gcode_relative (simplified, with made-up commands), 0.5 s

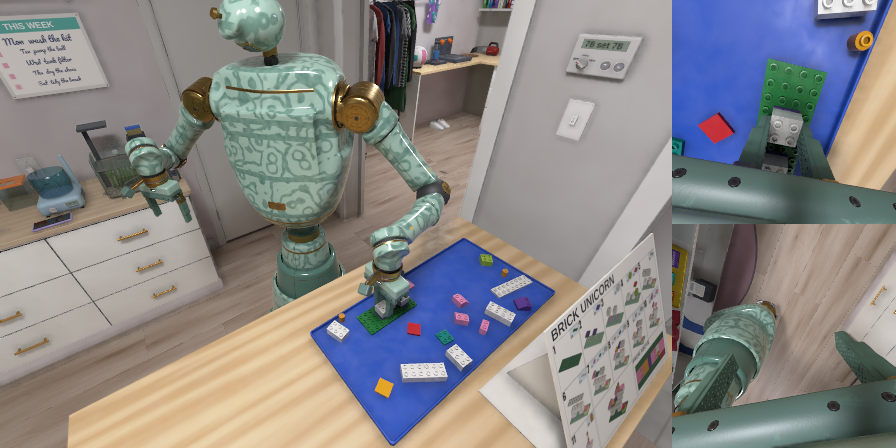R 241 -336 148, -3 0 -100, 0 -100 0, 110. L 311 363 38, 1 1 -100, -60 -80 -1, 30. Base. Camera 826 426 686, -76 -27 -60, -32 95 -3

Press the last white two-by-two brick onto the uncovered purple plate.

T2 G91 G1 X-0.6 Y0.0 Z-6.2 A0.0 B0.0 C0.0 S20.6
